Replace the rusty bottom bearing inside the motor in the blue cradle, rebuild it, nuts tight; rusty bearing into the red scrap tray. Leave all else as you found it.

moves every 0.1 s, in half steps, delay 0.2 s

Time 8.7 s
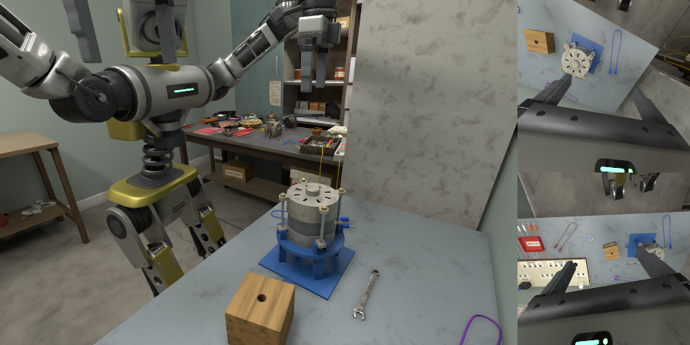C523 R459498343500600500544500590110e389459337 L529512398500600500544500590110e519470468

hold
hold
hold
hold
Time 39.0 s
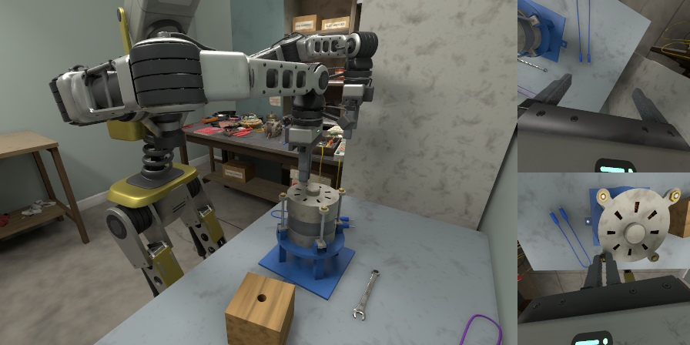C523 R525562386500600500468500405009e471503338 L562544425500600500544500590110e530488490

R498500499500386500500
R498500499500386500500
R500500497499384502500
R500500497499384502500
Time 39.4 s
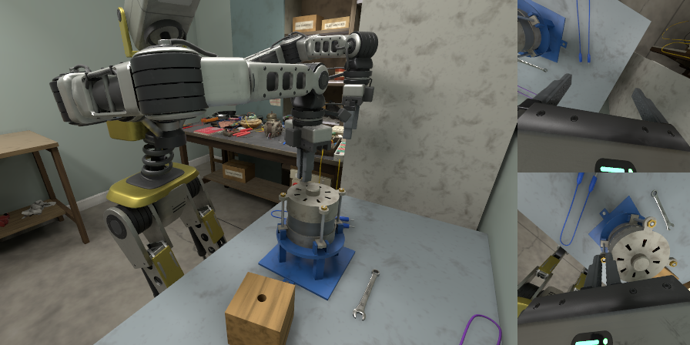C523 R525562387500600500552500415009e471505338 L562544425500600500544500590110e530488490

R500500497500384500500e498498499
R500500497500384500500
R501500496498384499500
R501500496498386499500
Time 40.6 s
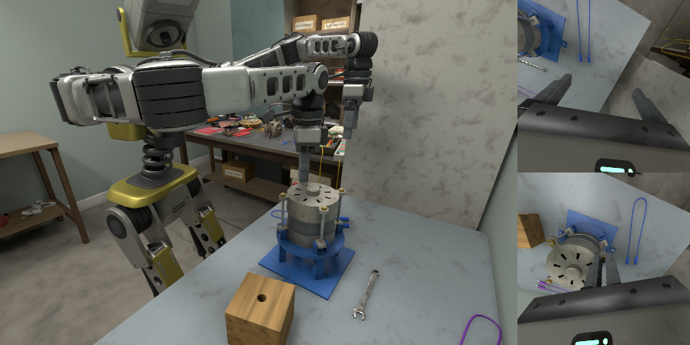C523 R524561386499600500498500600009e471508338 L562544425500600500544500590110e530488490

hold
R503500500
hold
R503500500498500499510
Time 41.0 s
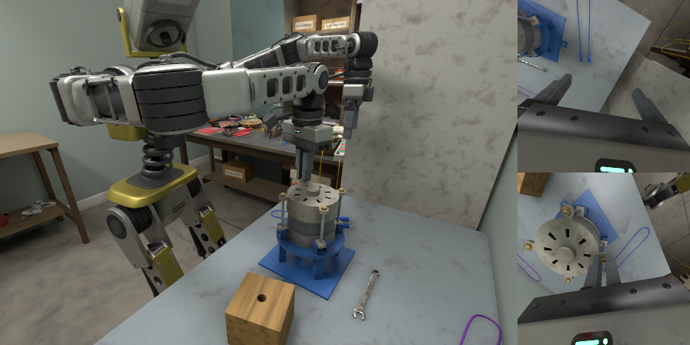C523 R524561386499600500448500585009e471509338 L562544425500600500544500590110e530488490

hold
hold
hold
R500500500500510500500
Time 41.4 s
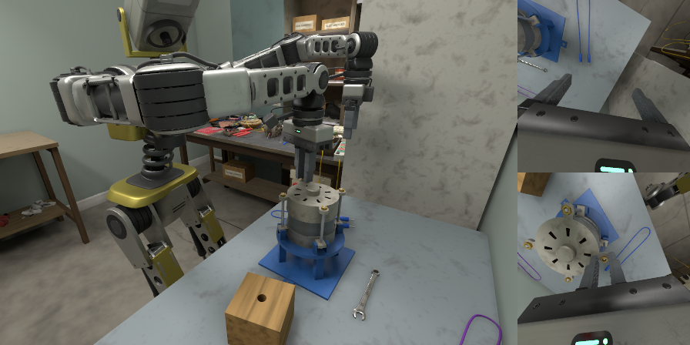C523 R524561386500600500448500585019e471509338 L562544425500600500544500590110e530488490

R500500500500550500500
R500500500500592500500
R500500500501610498500e498490499
R500500500501614498500
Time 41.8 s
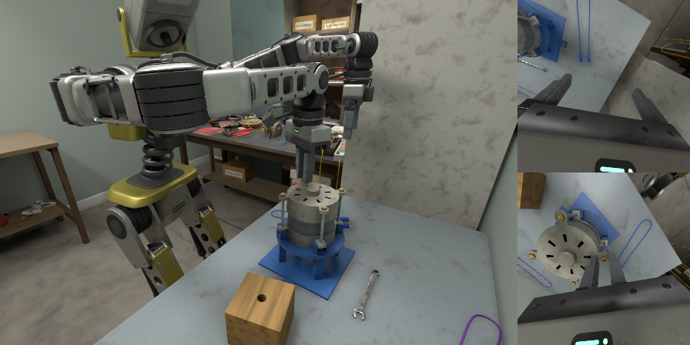C523 R524561386500600500471500596019e471509338 L562544425500600500544500590110e530488490

R500500500500616500500
R500500500500616500500
R500500500500616500500
R500500500500616500500
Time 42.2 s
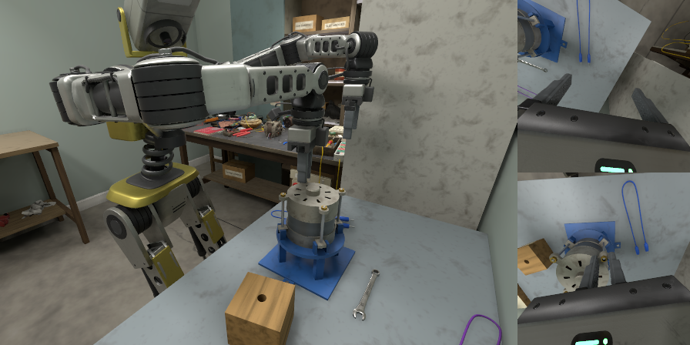C523 R524562386500600500554500584019e471507338 L562544425500600500544500590110e530488490

R500500500500616500500
R500500500500616500500
R500500500500616500500
R500500500500616500500e497492497
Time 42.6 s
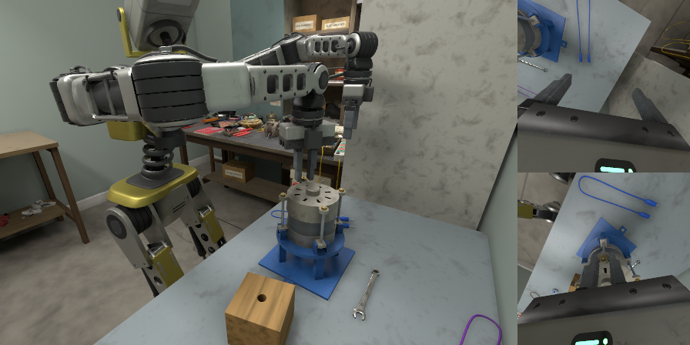C523 R524561386500600500599500512019e471507338 L562544425500600500544500590110e530488490

R500500500500616500500
R500500500500616500500
R500500500501614498500
R500500500501614498500e499486502
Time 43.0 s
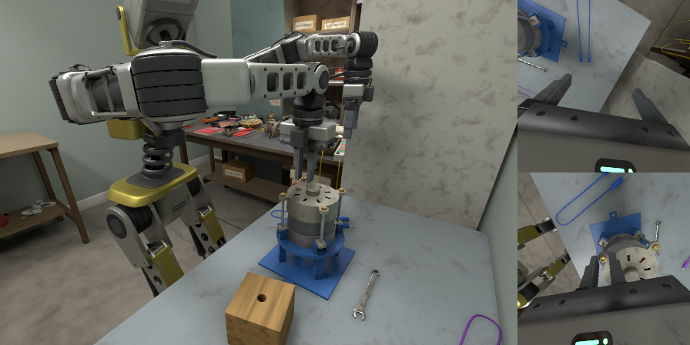C523 R524561386500600500580500440019e471505338 L562544425500600500544500590110e530487490

R500500500500616500500
R500498500500616500500
R500500500500616500500
R500502500500616500500
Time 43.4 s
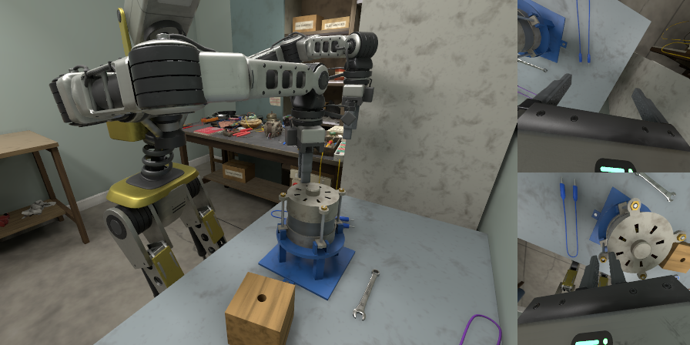C523 R524561386500600500495500400019e470503338 L562544425500600500544500590110e530488490

R500500500500616500500
R500500500500616500500
R500500500500616500500
R500500500500608500481
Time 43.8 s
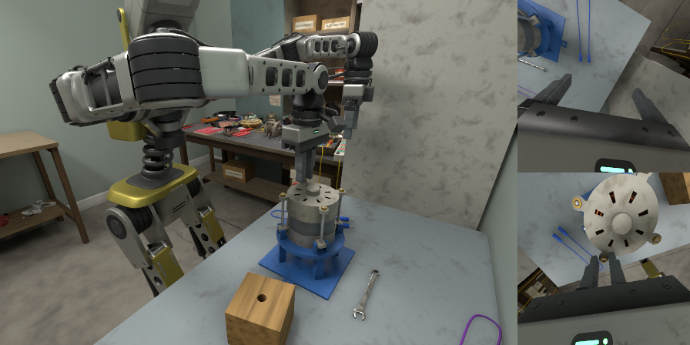C523 R524561386500600500427500431019e470502338 L562544425500600500544500590110e530488490

R500500500502566501500
R499500502502524501500
R502500501500504500500
R502500501500492500500
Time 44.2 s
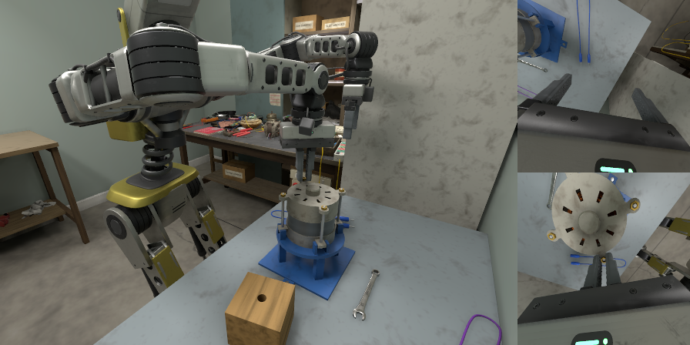C523 R524562386500600500400500498009e470500339 L562544425500600500544500590110e530488490

R502500501500450500500
R502500501500406500500
R502500501500388500500
R500500500500386500500
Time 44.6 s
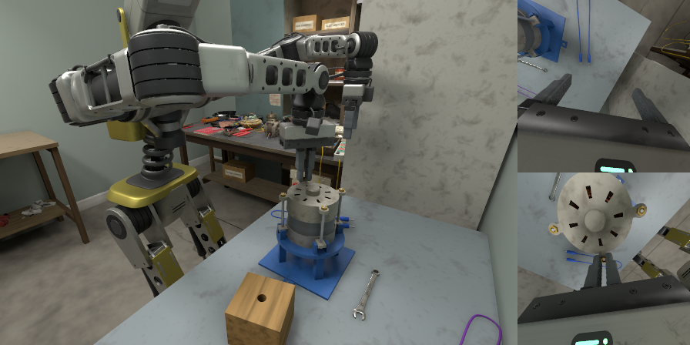C523 R524561386500600500404500473009e470501339 L562544425500600500544500590110e530488490

R500500500501384498500
R499500502501384498500
R500500500500384500500
R498500499500384500500
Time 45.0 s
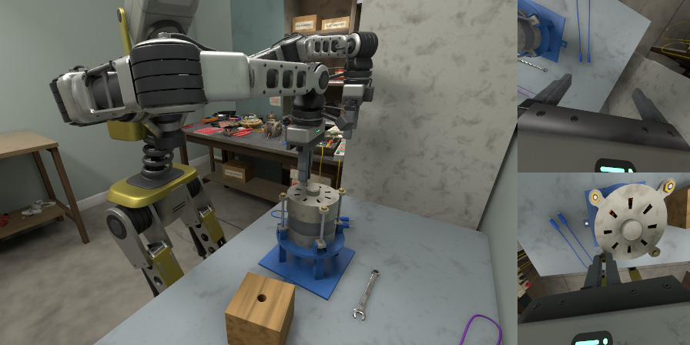C523 R525561386500600500458500409009e471503338 L562544425500600500544500590110e530488490

R498500499500384500500e502498501
R498500499500384500500
R498500499500386500500
R500500497499386502500
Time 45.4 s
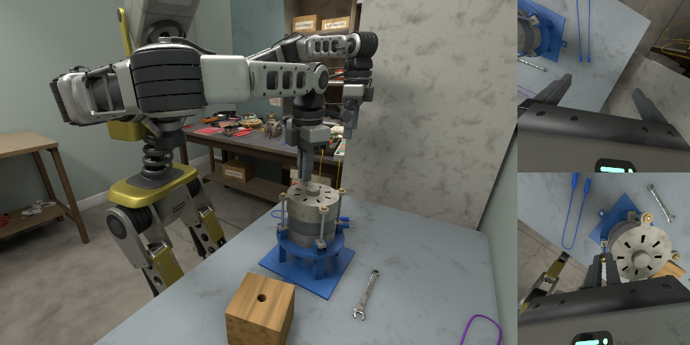C523 R525561387500600500543500410009e471504338 L562544425500600500544500590110e530488490

R500500497499384502500
R500500497500384500500
R500500497500384500500
R501500496498384499500
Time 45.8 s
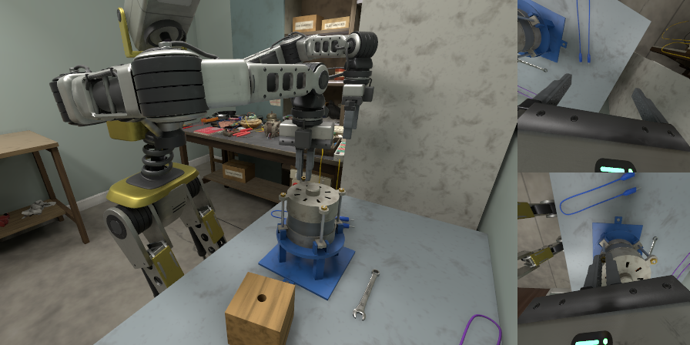C523 R524561387500600500597500475009e471506338 L562544425500600500544500590110e530488490

R501500496498386499500
R501500496500386500500
R503500497500384500500
R503500497498384499500
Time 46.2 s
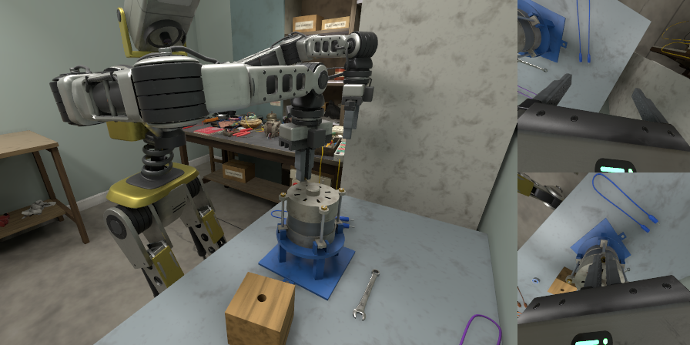C523 R524561387500600500582500558009e471507338 L562544425500600500544500590110e530488490

R503500497498384499500
R503500497500384500500
R503500497500386500500
R503498500501394498500
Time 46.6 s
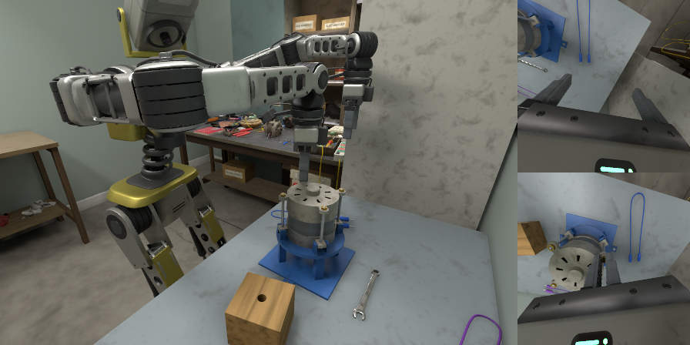C523 R524561386500600500508500600009e471508338 L562544425500600500544500590110e530488490

R503496500500432497500
R503494500
R503494500
R501496498500500500500
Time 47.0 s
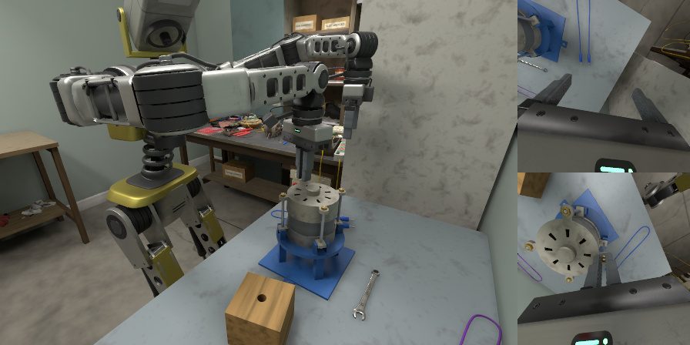C523 R524561386500600500449500586009e471509338 L562544425500600500544500590110e530488490

R500500500
hold
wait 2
R497484500500506500500
R493470502500514500500e497476500
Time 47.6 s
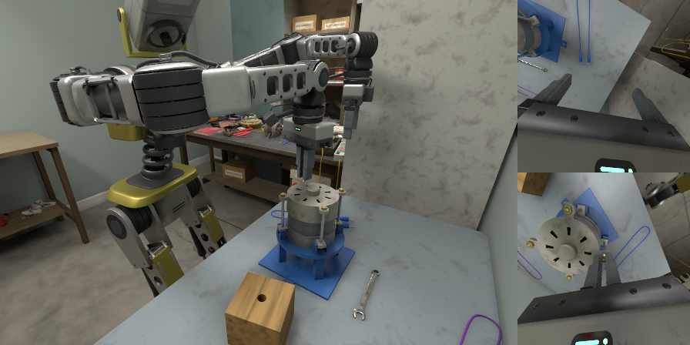C523 R525560386500600500448500585009e471509338 L562544425500600500544500590110e530488490

R474472506500524500500
R451486511500536500500
R427518514500550500500
R413556518502560501500
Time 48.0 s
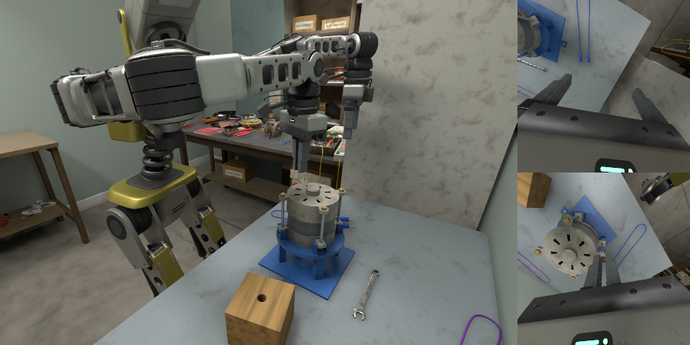C523 R522556387500600500457500590009e470505337 L562545425500600500544500590110e530489490

R419588518502568501500
R436608514502572501500
R457622511502572501500
R472626508502572501500
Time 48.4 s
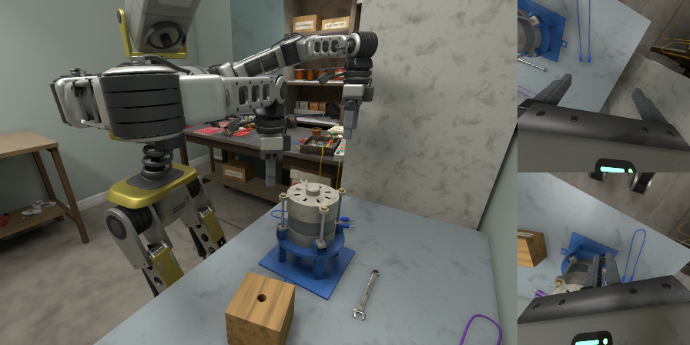C523 R503569391501600500506500600009e465510331 L562544425500600500544500590110e530488490

R483618504500566500500
R493604502500558500500
R497576500500538500500
R500550500498518499500
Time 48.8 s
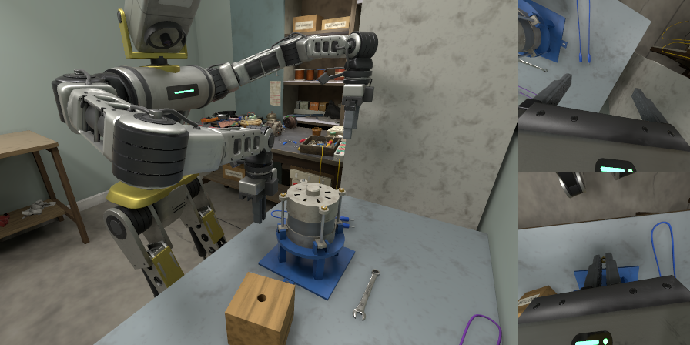C523 R498593392500600500549500587009e464524330 L562544425500600500544500590110e530488490

R500530500
R500516500500502500500
hold
hold
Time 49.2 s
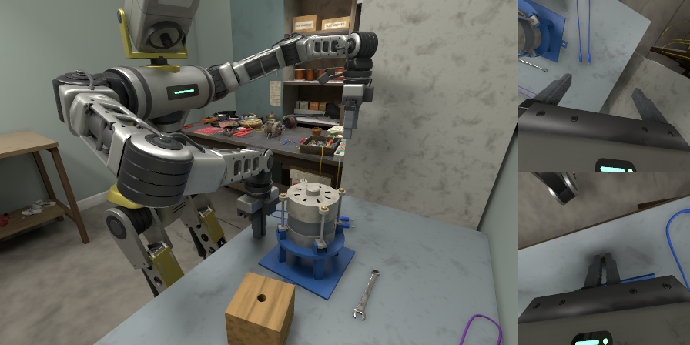C523 R498606392500600499565500576009e463532332 L562544425500600500544500590110e530488490

hold
R500500500500500500510
hold
hold
hold
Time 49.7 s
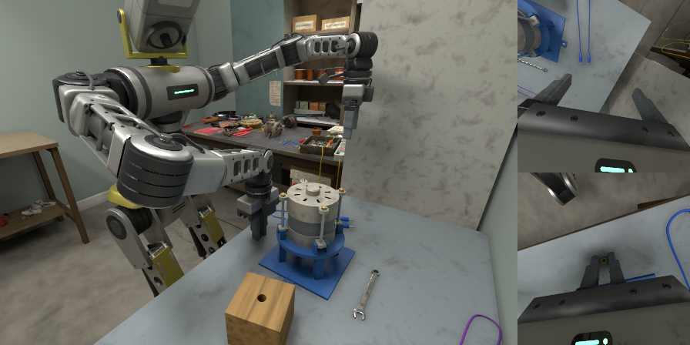C523 R497606392500600500565500576019e463532332 L562544425500600500544500590110e530488490

R502498501
R500486500500502500500
R501470498500512500500
R501446498500544500500
R501428498500576500500
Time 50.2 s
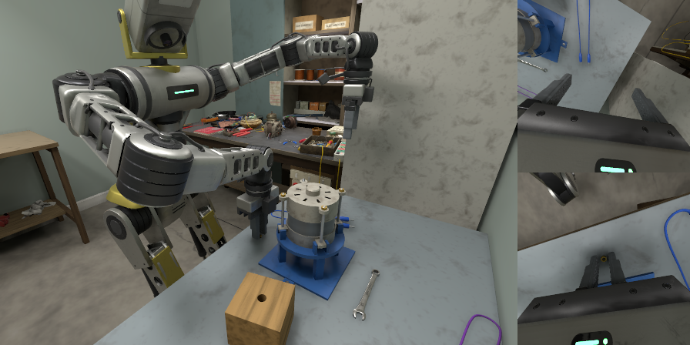C523 R498605392500600500566500576019e463531332 L562544425500600500544500590110e530488490

R501420498500592500500
R503420497500598500500
R505420494500600500500
R506420492500598500500
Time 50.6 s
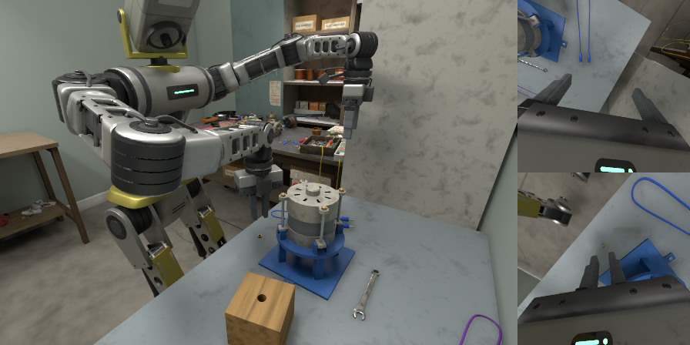C523 R498591392500600500593500536019e463527330 L562544425500600500544500590110e530488490

R509420489500598500500e500456494
R509420487502598501500e500454497
R514422483500598500500e498460496
R518426479500598500500
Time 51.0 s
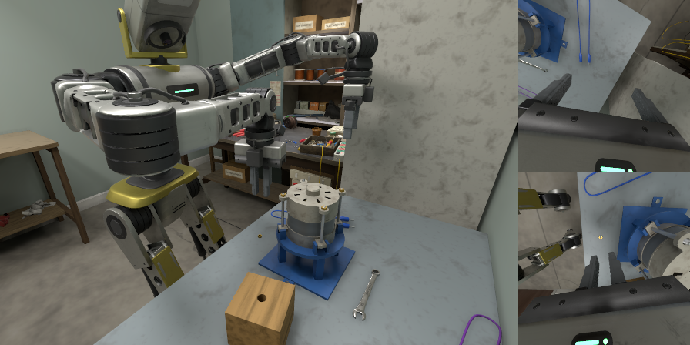C523 R500570390500600500589500454019e462519328 L562544425500600500544500590110e530488490

R523428473500598500500
R527434465500598500500
R538446456500598500500
R544458448500598500500
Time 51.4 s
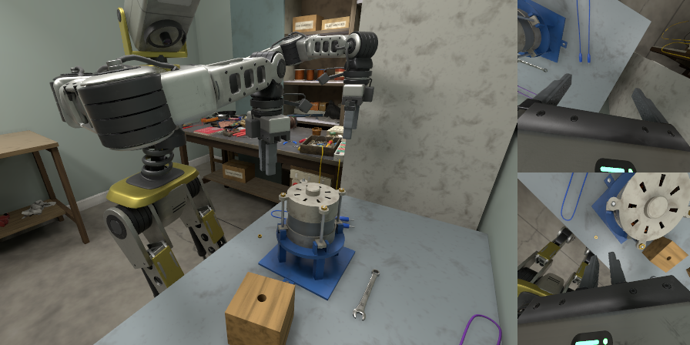C523 R504554385500600500535500406019e461510327 L562544425500600500544500590110e530488490

R548476441500598500500
R550490438500596500500
R552498436500596500500
R552506439500598500500
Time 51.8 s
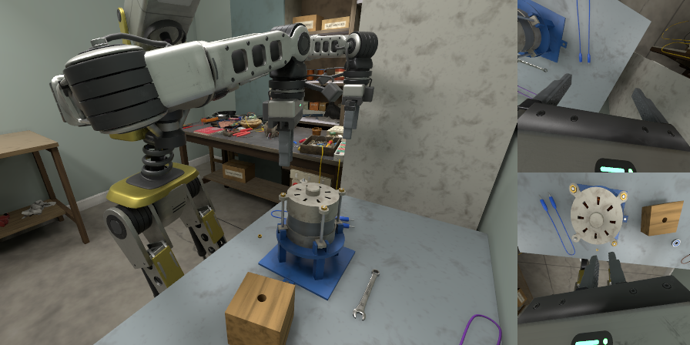C523 R514546373500600500462500408019e460505327 L562544425500600500544500590110e530488490

R549520442500598500500
R545534447498596499500
R535552459498596499500
R522564474500590500500
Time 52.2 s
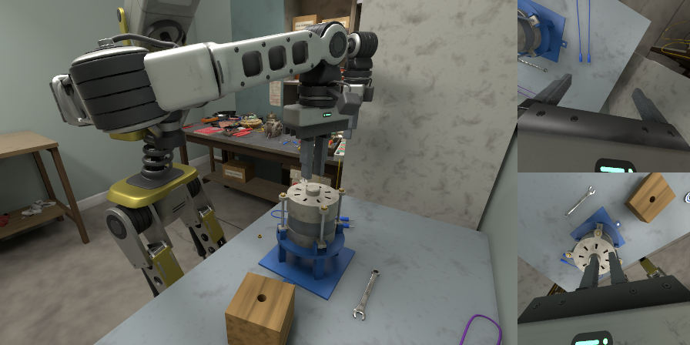C523 R525549360500600501409500458019e461505327 L562544425500600500544500590110e530488490

R510556488500558500500
R504538495500526500500
R500518500
hold
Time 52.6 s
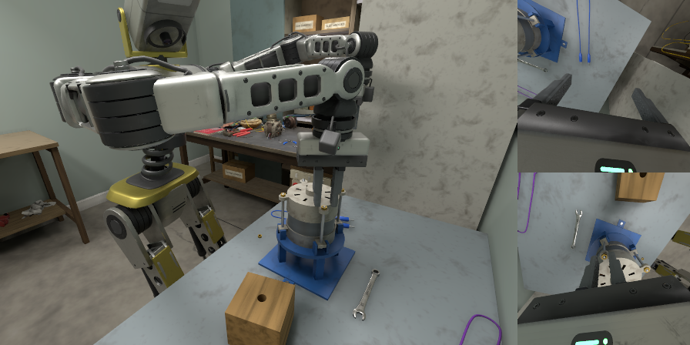C523 R529561355500600500401500510019e462511328 L562544425500600500544500590110e530488490

R500500500
hold
R500500500500500500481
hold
hold
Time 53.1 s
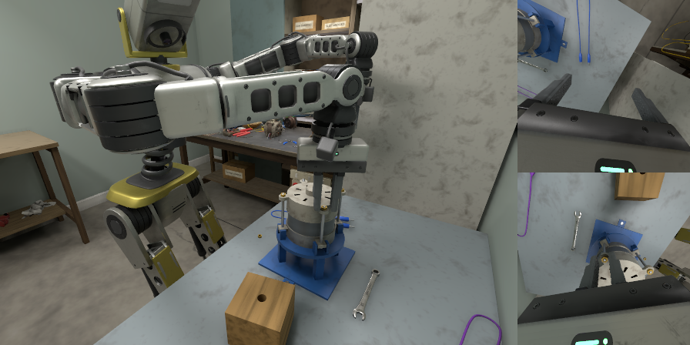C523 R529562355500600500401500512019e462512328 L562544425500600500544500590110e530488490

hold
R500500500498492499500
R500500500498454499500
R500500500500412500500
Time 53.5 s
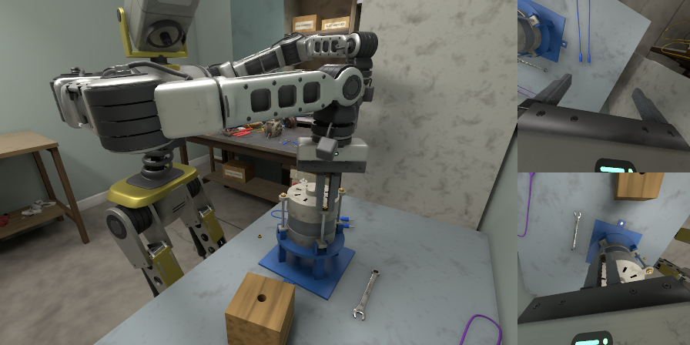C523 R529562355500600500401500511009e462512328 L562544425500600500544500590110e530488490

R500500500500392500500
R500500500500388500500
R500500500500388500500
R500500500500390500500
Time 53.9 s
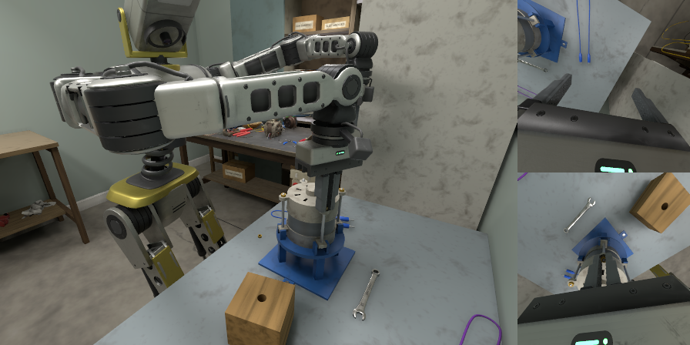C523 R529562355500600500414500449009e462512328 L562544425500600500544500590110e530488490

R500500500500390500500e502490501
R500500500500388500500
R500500500500388500500
R500500500500390500500
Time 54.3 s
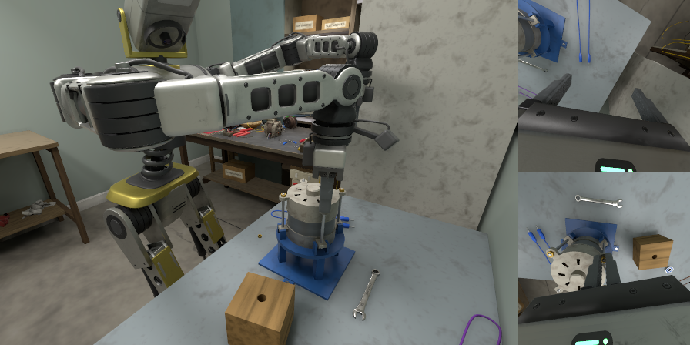C523 R529562355500600500481500402009e462511328 L562544425500600500544500590110e530488490

R500500500500390500500
R500500500500388500500
R500500500500388500500
R501500498500388500500
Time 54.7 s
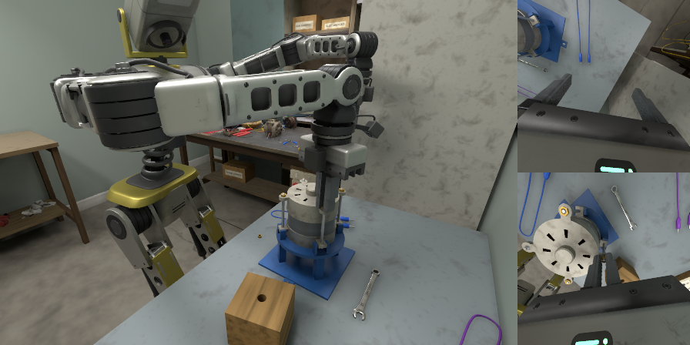C523 R529562355500600500551500414009e462511328 L562544425500600500544500590110e530488490

R501500498500390500500
R501500498500390500500
R501500498500388500500
R501500498500388500500
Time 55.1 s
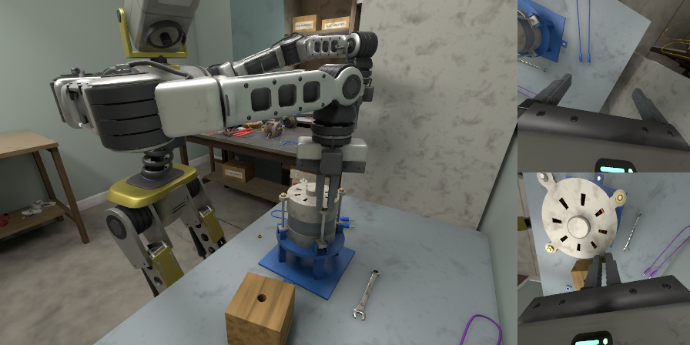C523 R529562355500600500598500481009e462512328 L562544425500600500544500590110e530488490

R501500498500390500500
R501500498500390500500
R501500498500388500500
R501500498500388500500
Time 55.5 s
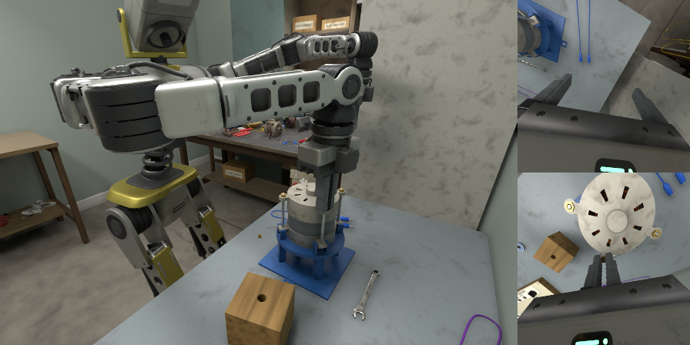C523 R529562355500600500573500568009e462512328 L562544425500600500544500590110e530488490

R501500498500390500500
R501500498500398500500
R501500498500436500500
R501500498500476500500
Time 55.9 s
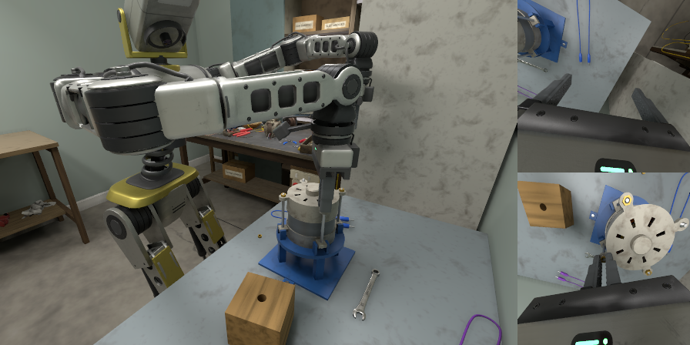C523 R529562355500600500499500600009e462512328 L562544425500600500544500590110e530488490

hold
hold
R501500498500502500510
hold
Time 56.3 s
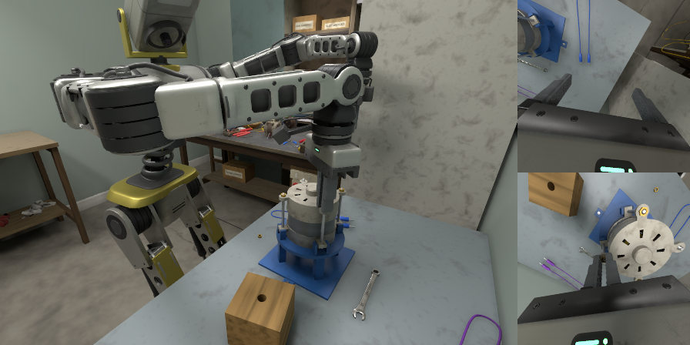C523 R529562355500600500479500598009e462512328 L562544425500600500544500590110e530488490

hold
hold
R500500503500508500500
R502500501500548500500
